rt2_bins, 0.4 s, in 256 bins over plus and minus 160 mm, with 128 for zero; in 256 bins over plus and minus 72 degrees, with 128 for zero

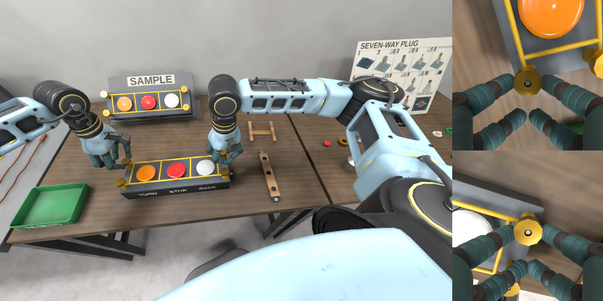R 395 -149 94, -1 0 -100, 1 -100 0, 19, tips 19 -17 131, 19 18 131, -19 6 127, -19 -6 127. L 516 153 94, 0 -1 -100, -85 53 -1, 21, tips 18 19 131, 19 -19 131, -19 -9 128, -19 9 128. Base. Camera 121 -30 529, 54 -24 -80, -41 -91 0

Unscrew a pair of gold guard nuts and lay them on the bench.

0 135 118 128 129 128 219 245 128 128 128 128 128 128 128 128 128 128 128 128 115 128 128 128 129 219 242 128 126 128 128 132 127 128 131 127 128 125 127 128 128 128
